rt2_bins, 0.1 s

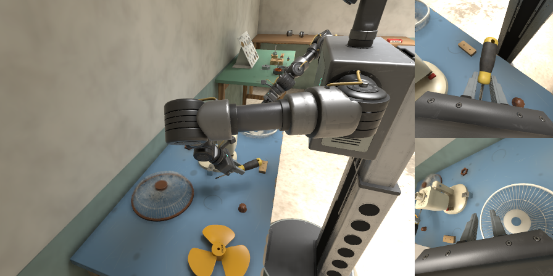R 373 -347 163, 59 37 -72, 22 -93 -30, 28. L 355 92 106, -57 -47 -68, -55 83 -11, 26. Base. Camera 206 800 728, 32 -78 -55, -93 -36 -3

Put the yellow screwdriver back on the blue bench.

0 123 120 124 130 130 114 191 125 131 120 135 124 116 220 128 128 128
